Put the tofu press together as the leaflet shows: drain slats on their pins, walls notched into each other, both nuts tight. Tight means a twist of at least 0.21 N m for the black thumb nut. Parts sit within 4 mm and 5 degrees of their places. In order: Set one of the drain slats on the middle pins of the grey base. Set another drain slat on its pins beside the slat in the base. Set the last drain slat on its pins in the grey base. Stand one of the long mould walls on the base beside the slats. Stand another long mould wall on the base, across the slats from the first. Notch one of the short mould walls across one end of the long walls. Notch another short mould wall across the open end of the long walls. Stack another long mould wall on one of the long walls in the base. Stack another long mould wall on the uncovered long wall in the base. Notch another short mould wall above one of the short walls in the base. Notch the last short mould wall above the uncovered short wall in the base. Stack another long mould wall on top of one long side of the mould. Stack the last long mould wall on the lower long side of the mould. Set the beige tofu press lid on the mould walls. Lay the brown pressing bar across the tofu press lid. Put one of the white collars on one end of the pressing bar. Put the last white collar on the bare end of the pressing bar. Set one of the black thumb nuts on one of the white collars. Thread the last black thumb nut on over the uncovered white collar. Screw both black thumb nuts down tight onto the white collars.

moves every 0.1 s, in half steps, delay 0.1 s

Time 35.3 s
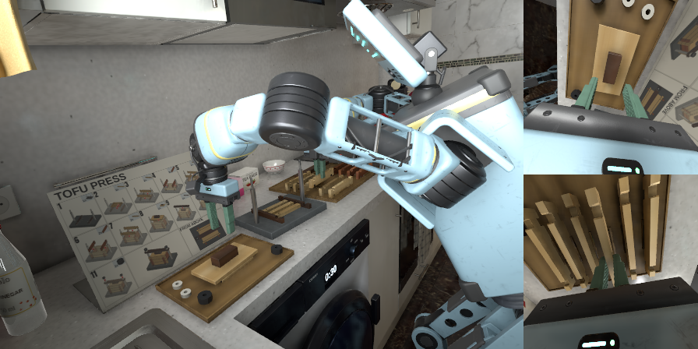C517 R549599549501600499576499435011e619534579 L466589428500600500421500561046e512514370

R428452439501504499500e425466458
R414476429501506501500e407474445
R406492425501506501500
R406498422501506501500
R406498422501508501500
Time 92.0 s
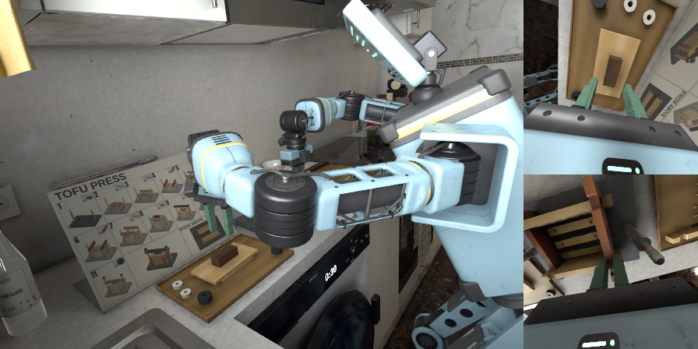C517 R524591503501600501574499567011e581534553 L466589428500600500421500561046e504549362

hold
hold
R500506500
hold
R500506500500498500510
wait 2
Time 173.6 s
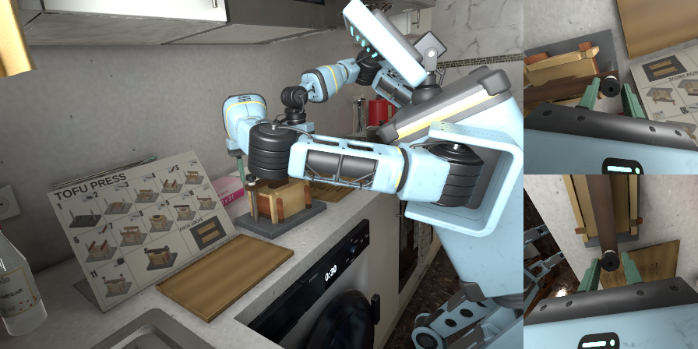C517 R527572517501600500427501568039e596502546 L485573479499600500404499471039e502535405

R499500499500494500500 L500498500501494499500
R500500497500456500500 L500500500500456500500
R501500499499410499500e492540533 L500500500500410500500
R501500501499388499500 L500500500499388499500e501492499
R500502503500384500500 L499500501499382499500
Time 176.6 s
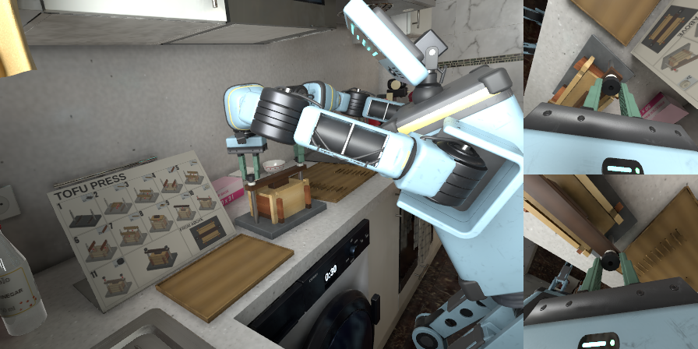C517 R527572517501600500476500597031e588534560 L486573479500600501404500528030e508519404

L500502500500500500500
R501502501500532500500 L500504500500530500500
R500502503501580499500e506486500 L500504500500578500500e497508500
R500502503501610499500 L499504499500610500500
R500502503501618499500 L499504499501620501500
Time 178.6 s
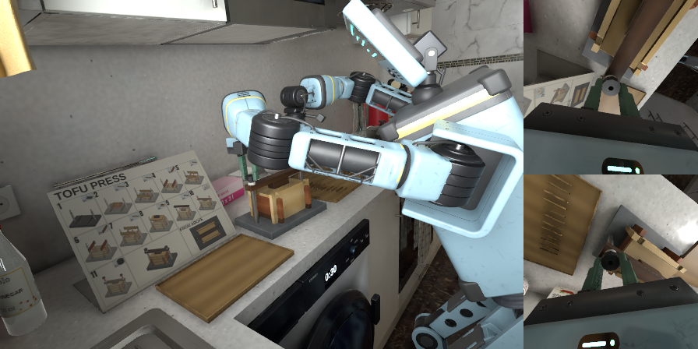C517 R526572517500600500486500401029e592518556 L485573479500600500579500438029e503531404

R504502501500622497500 L502504504501620499500e497512503
R504502501500620497500 L503504503501620499500
R504502501500620497500 L503504503501622499500e497512500
R503502500500620497500 L503504503501622499500
R503502500501622499500e504470477 L503504503501622499500e497508500
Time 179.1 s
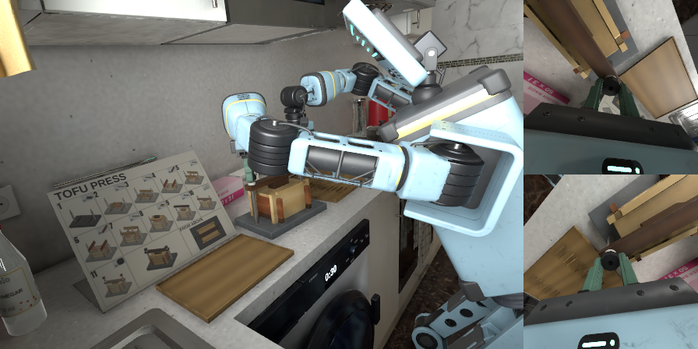C517 R527572517501600500405501468029e594511553 L485573479500600500481500402029e503534405

R501502501501620499500 L504504501501622499500
R500502500501618499500 L503504500501620499500
R500502500501588499500 L503504500501590499500e497506500
R499502501500540500500 L501504499500544497500
R499502501500510500500
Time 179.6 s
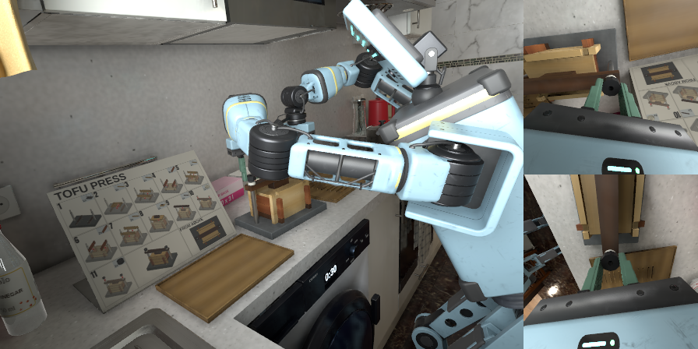C517 R527572517501600500426501567029e595503547 L485573479499600500405499468029e502535405

L501504499
R499502501500500500510 L501504499500500497510
hold
R500502500500498500500
R500500500500468500500e499502501 L500500500500470500500
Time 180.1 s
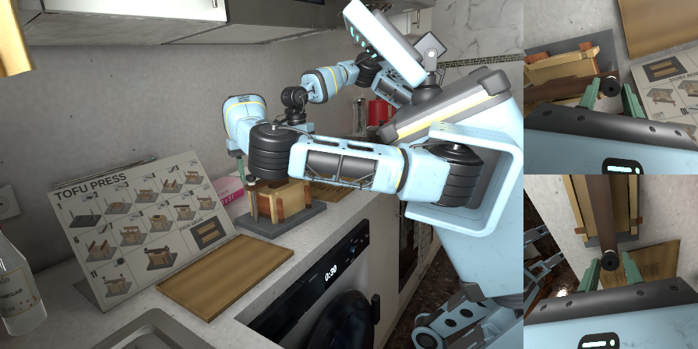C517 R527573517501600500427501568039e595503547 L486573479500600500405500470039e502536405

R500498500500422500500 L500500500500424500500
R500500500500392500500 L500500500500392500500
R500502500499382499500 L500500500500384500500e500490500
R500500500499380499500 L500500500499382499500
R500498500500382500500 L500498500499382499500e501490501
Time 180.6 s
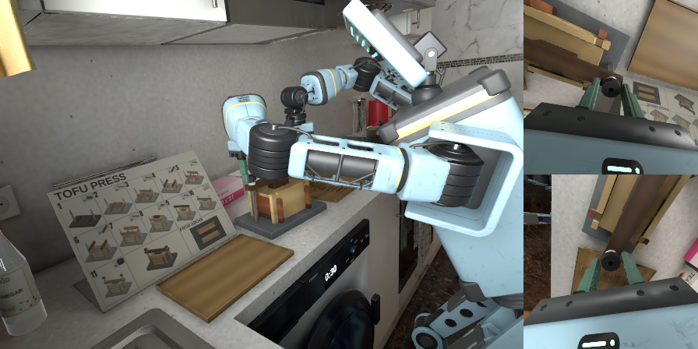C517 R527573517502600500400502504039e594508551 L486574479500600500446500416039e502535405

R500502500500382500500 L500502500499380499500
R500502500499382501500e495518509 L500500500499382501500e503488500
R500502500499382501500 L500502500499382501500
R500498500500382500500 L500498500500382500500e503488497
R500498500500382500500 L500498500500382500500
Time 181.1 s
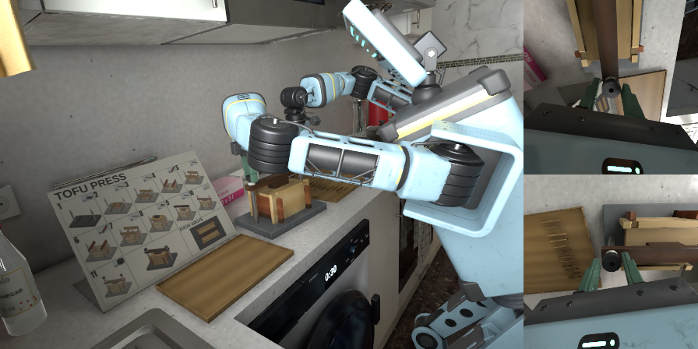C517 R527573517501600500451501413039e593514555 L486574479500600500551500414039e503532405

R500502500500382500500 L500500500499380499500
R500502500500382500500 L501500501499380499500e503488503
R500500500499382499500 L500500500500382500500
R500500500499380499500 L500500500500382500500e503486500
R500502500499382501500 L500502500499382499500
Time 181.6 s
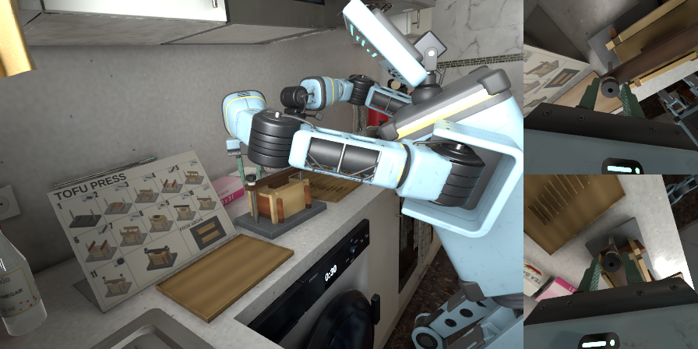C517 R527572517501600501556500417039e591521557 L486573479500600501600500507039e504529404

R500500500499382501500 L500500500499382499500e504486501
R500500500500382500500 L500500500500382500500
R500500500500382500500 L500498500500382500500
R499500499500382500500e496514502 L500500500500380500500e506482500
R500502500500380500500 L500500500500380500500
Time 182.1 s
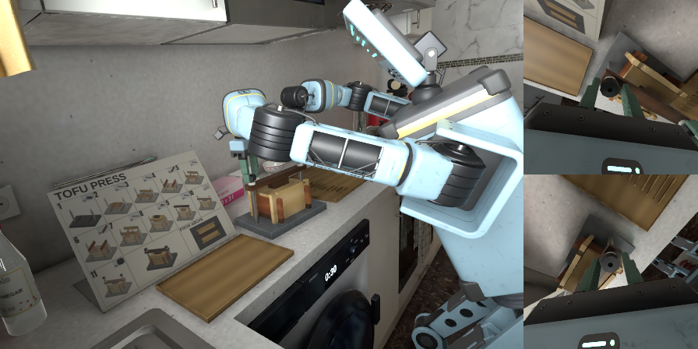C517 R527572517501600501597499523039e589528559 L486573479500600501529499596039e505525404

R501500499500380500500 L501500501500382500500
R501500499499380499500 L500500500499382499500e506486502
R500500500499382499500 L500500500499382499500
R500502500500382500500e497512500 L500500500500380500500e507482501
R500502500499382501461 L500500500500382500461
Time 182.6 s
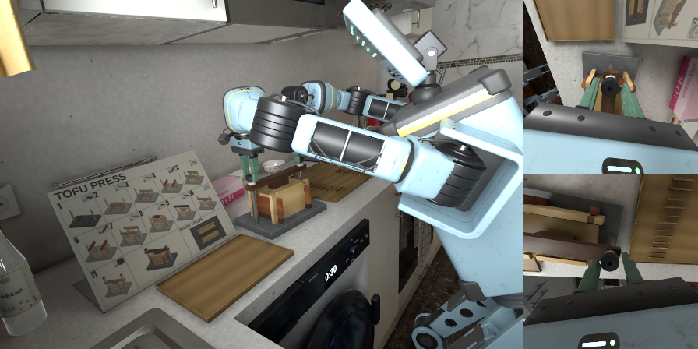C517 R527572517501600500533499595039e588532560 L486573479500600500435500576039e506522404

R500500500499412501500 L500498500500414500500
R500500500500460500500 L500500500500460500500
hold
hold
R499500501500532500500 L500500500500532500500e500500500
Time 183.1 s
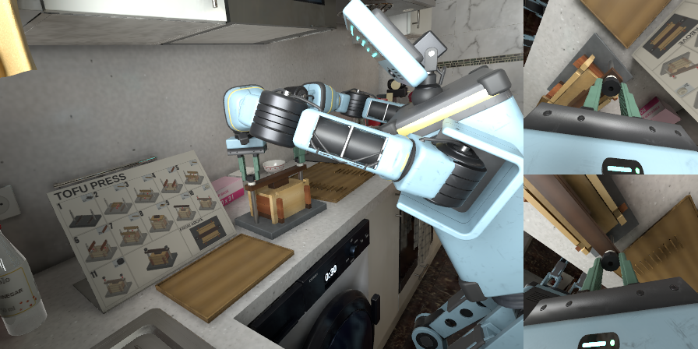C517 R527573517501600500472500596030e588534560 L486573479500600500403500524030e507520404

R499500501500578500500 L500500500500578500500
R499500501501608499500e504482498 L500500500500608500500e494514498
R500500503501620499500 L499500501501618501500
R500500503501620499500 L499500501501618501500e494514498
R500500503501620499500 L499500501501618501500
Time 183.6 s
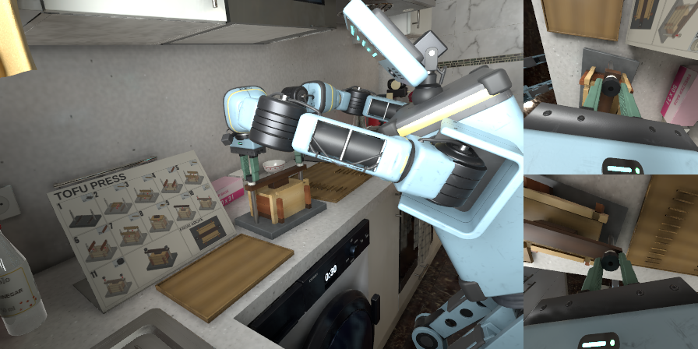C517 R527573516501600500540500592029e588532560 L486573479500600500441500581030e506523404

R500500503503620500500e505480497 L499500501501618501500
R499500504503620500500 L497500503501618501500e494516500
R500500506501620499500 L497500503503620500500
R502500504501622499500 L497500503503620500500e496510502
R502500504501620499500 L497500503503618500500
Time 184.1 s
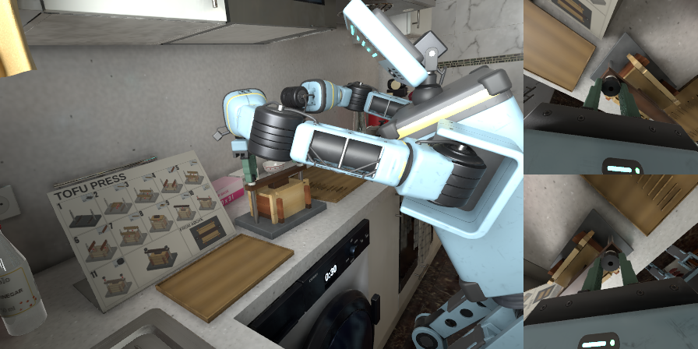C517 R527573516500600500600500495029e590526559 L486573479501600500556499583030e504527404

R502500504501620499500e504478493 L499500504501618501500
R502500504503622497500 L500500503501618501500e496512504
R503500505501620496500 L500502503501618501500
R503500505500620497500 L500502503503620500500e497510500
R504500504501620499500e508474491 L500502503503618500500
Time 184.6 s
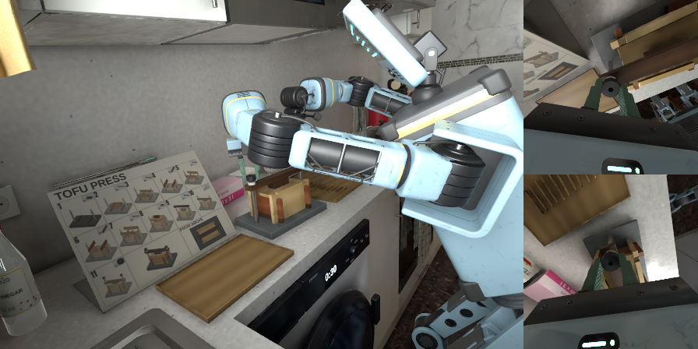C517 R527573516501600501549500413029e591522557 L486573479501600500600499499029e503530404

R503500503501620499500 L500502503500618500500
R503500503501620499500 L500502503500618500500
R503500503501620499500e506472487 L500502503503618500500e497508500
R503500503500620497500 L500502503503620500500
R504500501500620497500 L500502503501620499500
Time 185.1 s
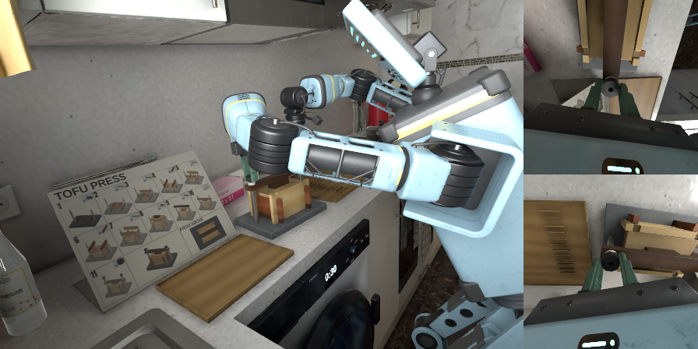C517 R527573517501600500445501417029e592515555 L486574479500600500544500410029e503533405

R503500500501620499500 L500502503500620500500e499510501
R501500501501620499500 L500502503503618500500
R501500501501620499500e506468478 L500502503503618500500e499504499
R501500501501618499500 L500502503503618500500
R501500501501616499500 L500502503503618500500
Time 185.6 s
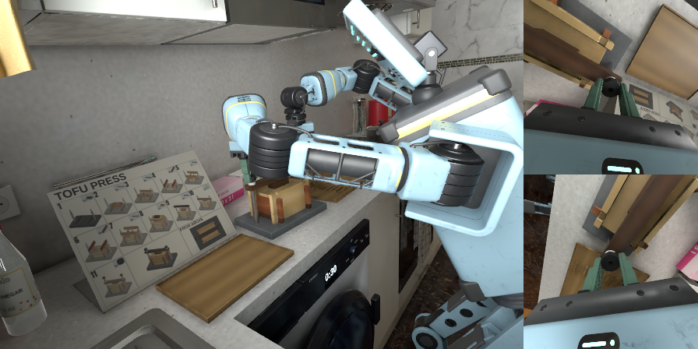C517 R527573517501600500401501513029e594508551 L486574479500600500439500420029e502535405

R500500500500588500500 L500502503503588500500
R499500501500542500500 L500502503501542499500
hold
R499500501
R499500501500500500510 L500502503501500499510
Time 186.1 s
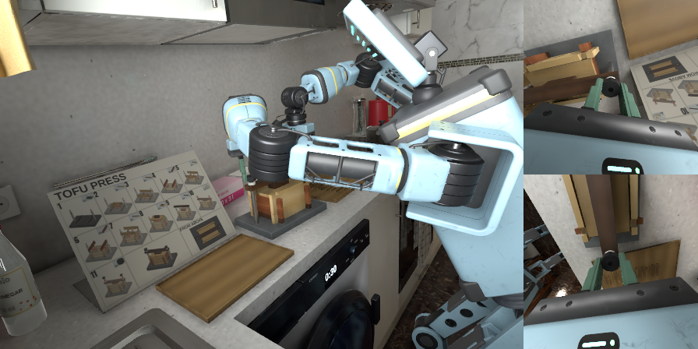C517 R527573517501600500427500568029e595504548 L486574479500600500404500471029e502537405

hold
hold
hold
L500498497500498500500
R501500499500468500500 L499500499500468500500e501488499
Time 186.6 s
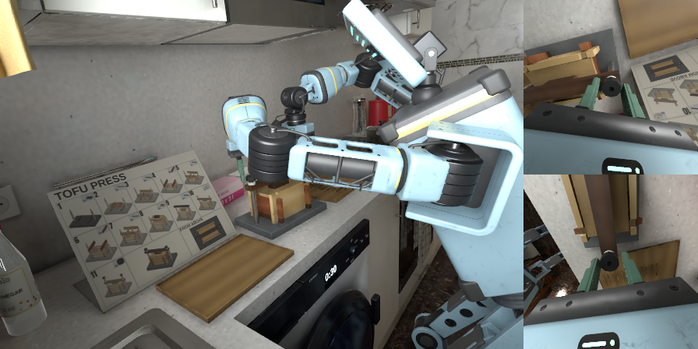C517 R527573517501600500427500568039e595504548 L486574480500600500404500471039e502537405

R501500499499422499500 L500500500500422500500
R500502500499392499500e493526517 L500500500500392500500
R499502501500382500500 L500500500500382500500
R500500500500382500500 L500500500497382500500e501492501
R500500500500382500500 L500500500499382499500
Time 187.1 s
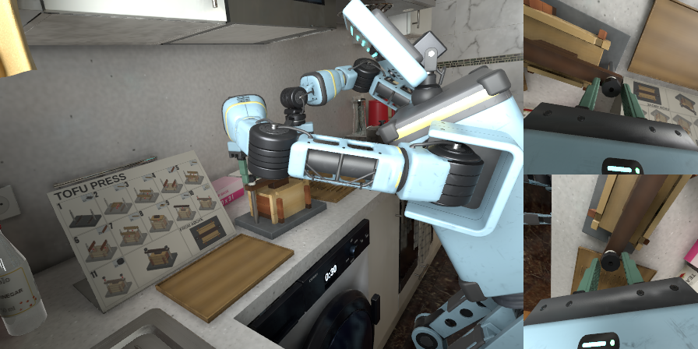C517 R527573517502600500400502504039e594509551 L486574479500600501446501416039e502535405

R500500500500382500500 L500500500500382500500e500490500
R501500501500382500500 L500500500500380500500
R500500500499382501500 L500498500500382500500e503488500
R500502500497382500500 L500502500499382499500
R500500500500380500500 L500500500499380499500e504488498
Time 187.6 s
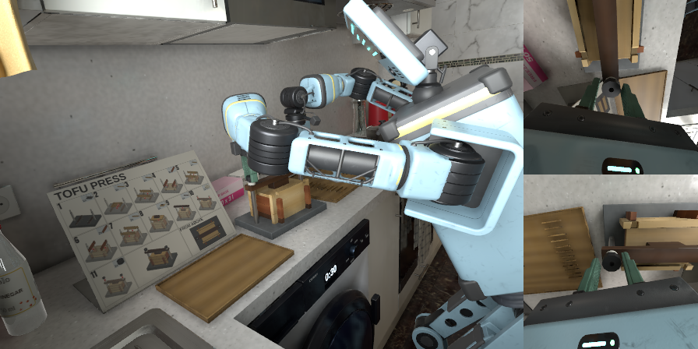C517 R527573517501600501451501413039e592516555 L486574479500600501551500414039e503533404

R500502500500382500500e496522507 L500502500499382499500
R500500500500380500500 L500498500499380499500
R500494500499382501500 L501494501500382500500
R500504500499382499500 L501502501499382499500e504490496
R500500500500382500500 L500500500499382499500
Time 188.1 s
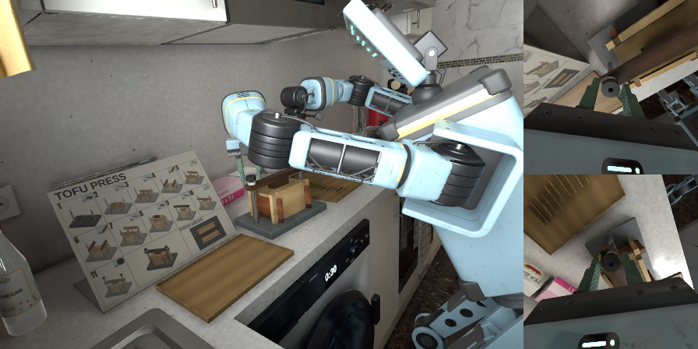C517 R527573517501600501565500424039e590524558 L486574479501600501598499518039e504529404

R499500499499382501500e496516504 L500500500499382501500
R500500500497382500500 L500500500499380501500
R500500500500380500500 L500500500500380500500e504486498
R500502500500382500500 L500502500500382497500
R501500499500382500500 L500498500499382499500e507484498
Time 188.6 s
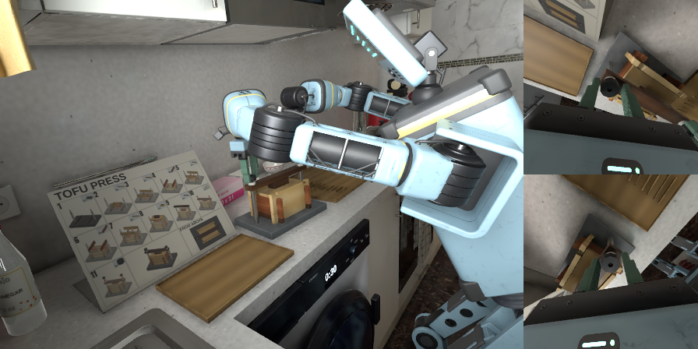C517 R527573517501600500599499513039e589528559 L486574479500600501538499592039e505527404

R500500500500380500500 L500500500500382500500
R500500500500380500500e496510502 L501500501500382500500e507482498
R500500500500382500500 L500500500499382499500
R500500500500382500500 L500498500499380499500
R500502500499382499461 L500500500500382500461e507482501
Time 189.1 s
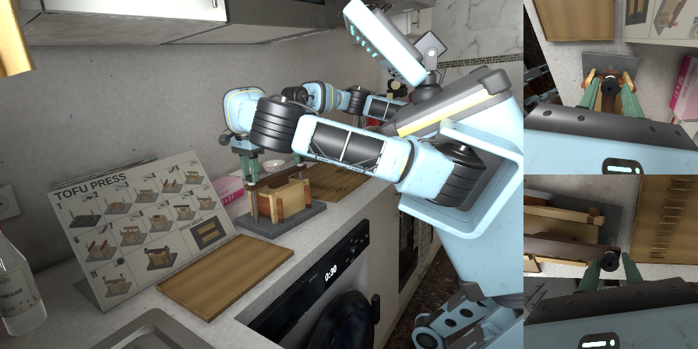C517 R527573517501600501523499597039e588533560 L486574479500600500427500569039e506522404

R500500500499412499500 L500500500500412500500
R501500499500458500500 L500500500500458500500
hold
hold
R499500501500530500500 L500500500500530500500
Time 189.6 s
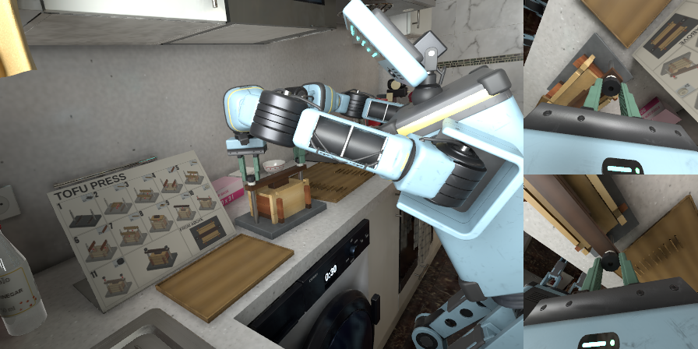C517 R527573517501600500471500596030e587535560 L486574479500600501403500523030e507520404

R499500501500576500500e504488501 L500500500500576500500
R499500501500606500500 L500500500500606500500
R500500503500616500500 L499500499501614501500e494514495
R500500503501616499500e504484498 L497500500501614501500
R500500503501616499500 L497500500501614501500
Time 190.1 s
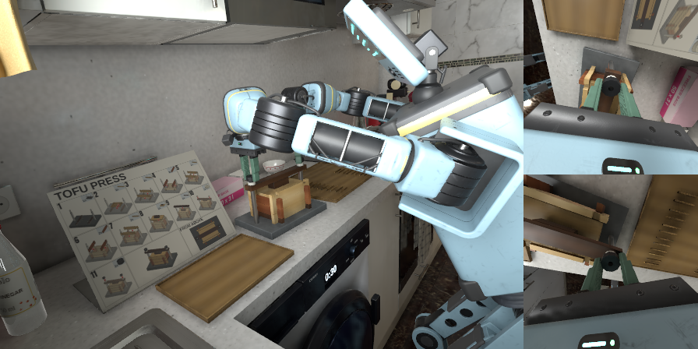C517 R527573516501600500547500588030e588532560 L486574479500600501448499586030e506524404

R500500503503616500500 L499500501501616501500
R499500504503618500500e505478497 L499500501501616501500e496514502
R500500506501618499500 L497500503501614501500
R502500504501616499500 L497500503501614501500
R502500504501616499500 L499500504503614500500e497510497
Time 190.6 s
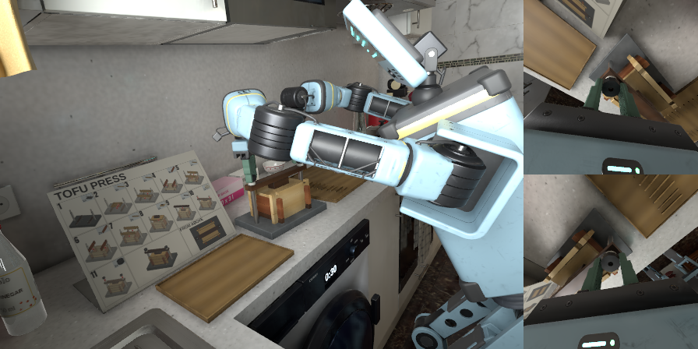C517 R527573516501600500600499501030e590527559 L486574479501600500550500587029e504528404

R502500504501616499500 L499502504503614500500
R502500504501616499500e507472493 L499500504503614500500
R501500501501614499500 L499500504503614500500
R501500501501614499500 L499500504503614500500e497508503
R501500501501616499500 L500500503503616500500
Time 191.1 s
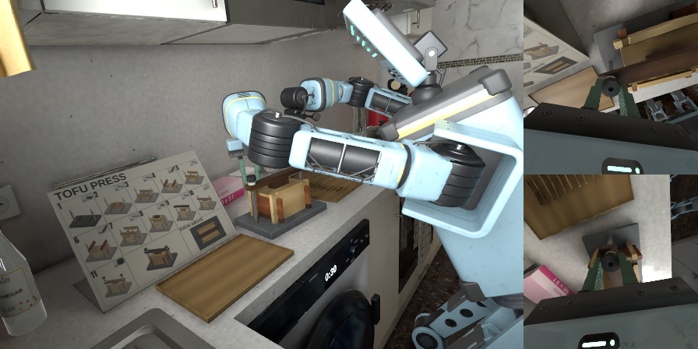C517 R527573516501600500549500413029e591521557 L486574479500600499600500498029e503531404

R501500501501616499500 L502500504504614498500e497508500
R500500503501616499500 L502500504501614499500
R500500503501614499500e505474488 L502500504501614499500
R500498503501614499500 L502500504501614499500
R500498503501614499500 L502500504501614499500e499506504
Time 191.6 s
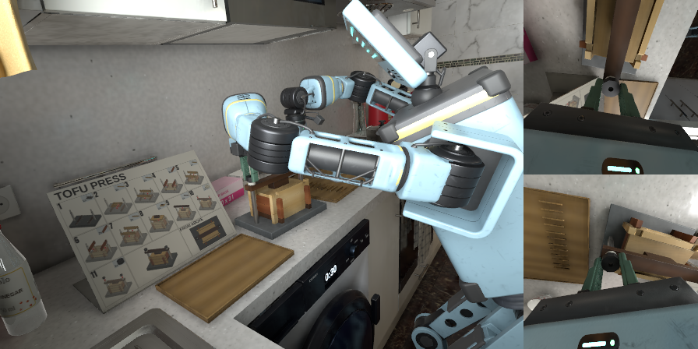C517 R527573516501600500456501410029e592517556 L485574479500600500556500417029e503533405

R500498503501614499500 L501500501501614499500
R500498503501614499500 L501500501501616499500
R500498503501614499500e507468480 L501500501501616499500e500506500
R500498503501586499500 L501500501501586499500
R500498503501540499500 L501500501501538499500
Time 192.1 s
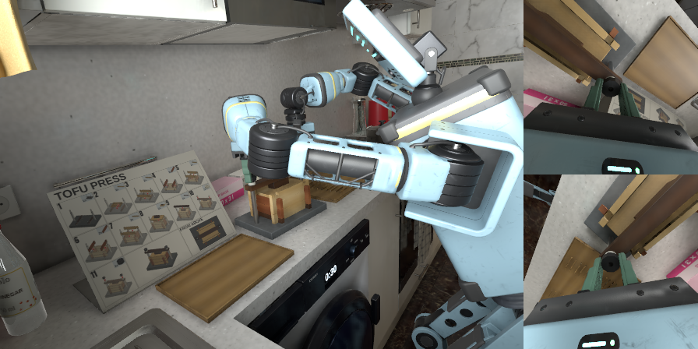C517 R527573516501600499400501494029e594510552 L485574479500600500455500411029e502535405

L501500501500510500500
hold
hold
R500498503500516500500 L501500501500516500500
R500498503503538500500 L501500501500540500500
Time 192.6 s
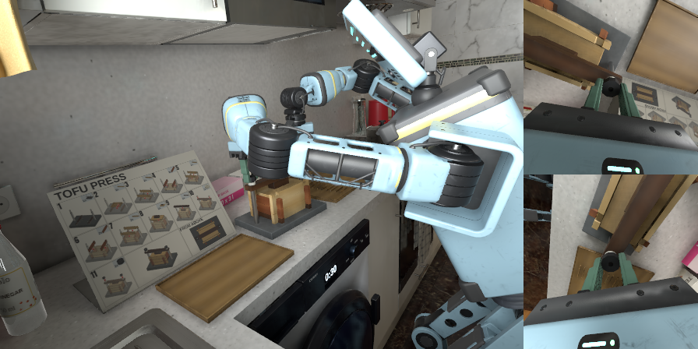C517 R527573516501600499401501514029e594509551 L485574479500600500438500422029e502535405

R500498503503540500500 L501500501500540500500
R501498501500522500500
L501500501500508500500
hold
hold
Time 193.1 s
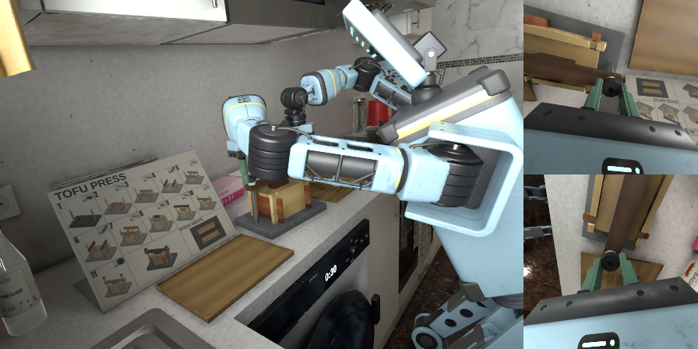C517 R527573517501600500405501531030e594507550 L486574479500600500425500433029e502536405

hold
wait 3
L501500501501526499500
L501500501501544499500e500498500
L499500501500534500500
L499500501501516501500
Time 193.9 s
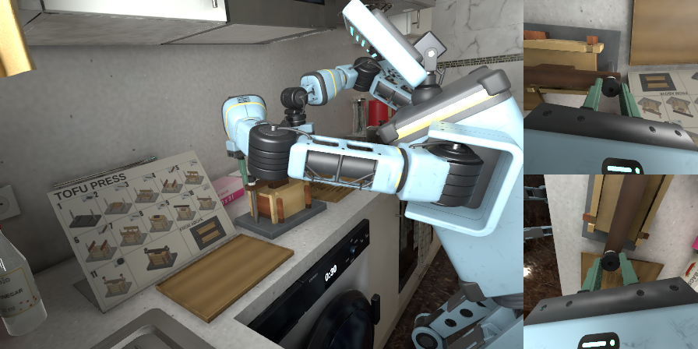C517 R527573517501600500405501531030e594507550 L486574479500600500415500448031e502536405

hold
hold
L500500500500524500500
L500500500500544500500
L500500500500534500500
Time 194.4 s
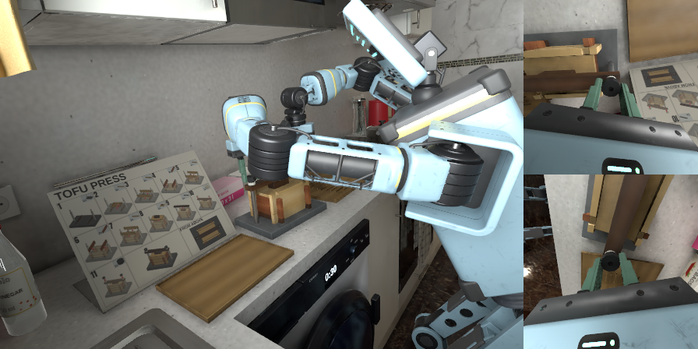C517 R527573517501600500405501531030e594507550 L485574479500600500406500465032e502536405

L500500500500514500500
hold
hold
L501500499500502500510
L501500499500502500508
hold
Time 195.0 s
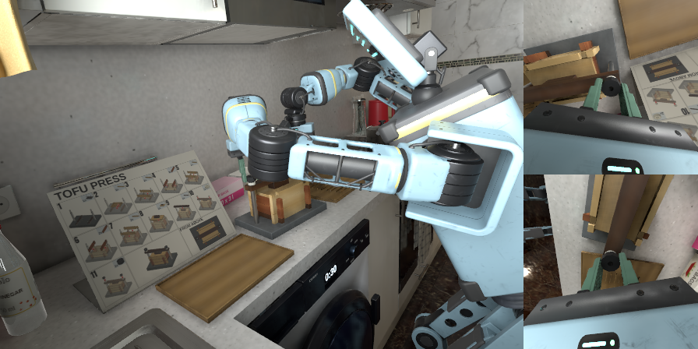C517 R527573517501600500405501531030e594507550 L485574479500600500405500470034e502536405

L500500500
L500500500500476500500
L500500500500432500500e501490499
L500500500500402500500
L500498500500392500500
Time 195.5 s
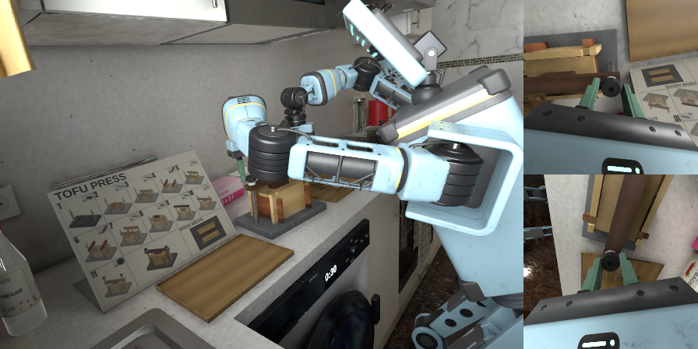C517 R527573517501600500405501531030e594507550 L486574479500600500413500450039e502536405

L501500499499392499500
L501500499499392499500e500492500
L501500501499392499500
L500498500499390501500e501490501
L500500500499390501500
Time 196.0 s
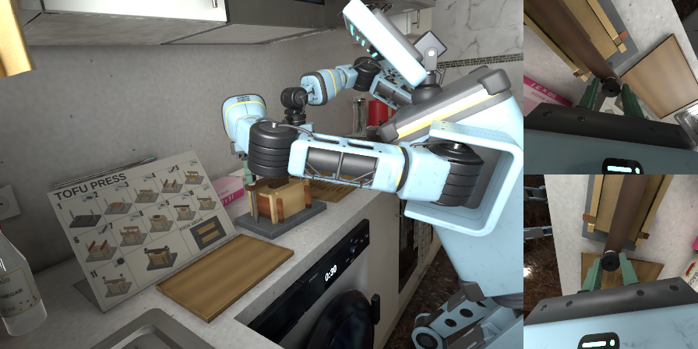C517 R527573517501600500405501531030e594507550 L486574479501600500496500400039e503534405

Re501498499 L500500500500390500500e503488497
L500502500500390500500
L500498500500392500500
L501498501500392500500e503488500
L500500500499390499500
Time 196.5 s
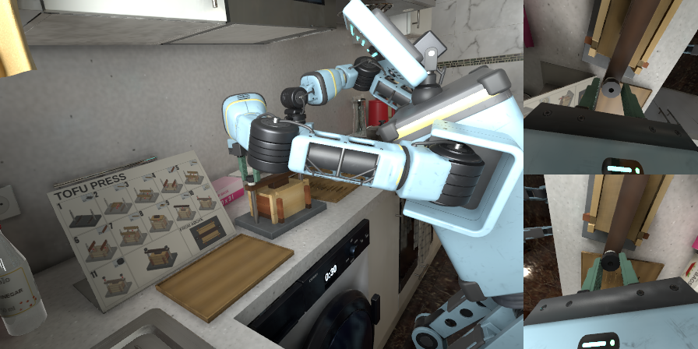C517 R527573517501600500405501531030e595507550 L485574479500600500583500444039e503532404

L501500499499392499500
L501500499500392500500e503488497
L500498500500416500461
L500498500500458500500
hold
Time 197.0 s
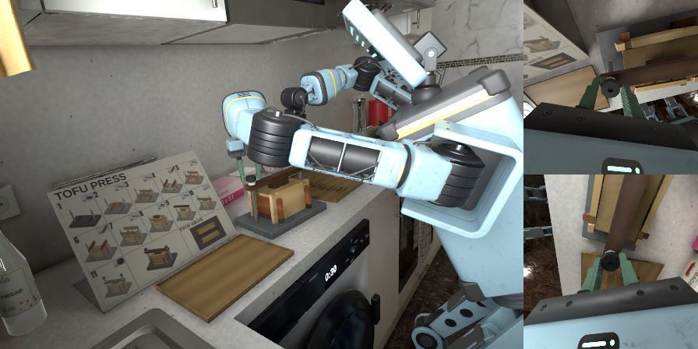C517 R527573517501600500405501531030e594507550 L486574479500600501594499535034e504529404

hold
L501500501500526500500
L501500501500572500500
L500500500501606499500e499508499
L501500499501618499500
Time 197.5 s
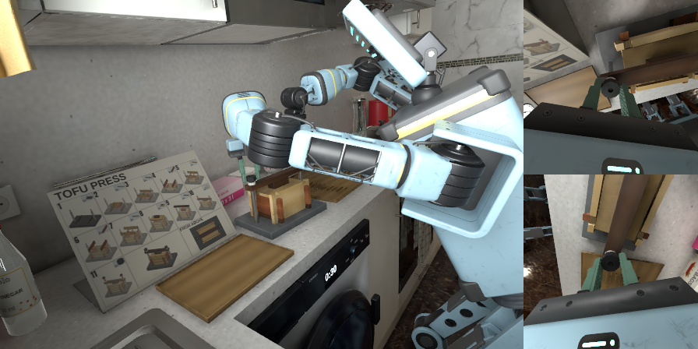C517 R527573517501600500405501531030e595507550 L486574479500600500600500506031e503530404

L500500497501618501500
L499500499501618501500e497510500
L499500499500618500500
L499500501500620500500e500504503
L499500501500618500500
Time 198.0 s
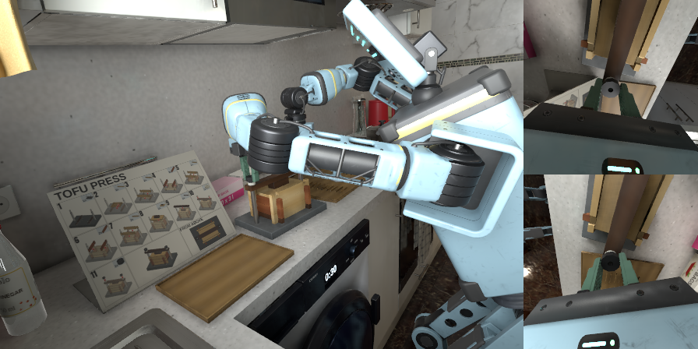C517 R527573517501600500405501531030e594507550 L486574479500600500561500420030e503533404

L499500501500620500500
L499500501500620500500e499508501
L500500503503620500500
L500500503501594501500
L499500501500546500500
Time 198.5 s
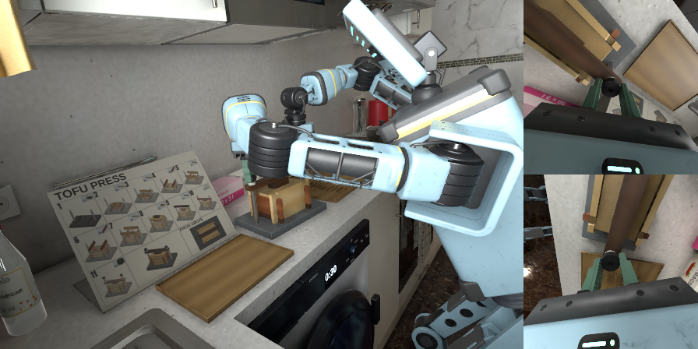C517 R527573517501600500405501531030e594507550 L486574479500600500458500409032e502535405

hold
hold
L501500501501524501500
L501500501501544501500e500496497
L501500501500534500500
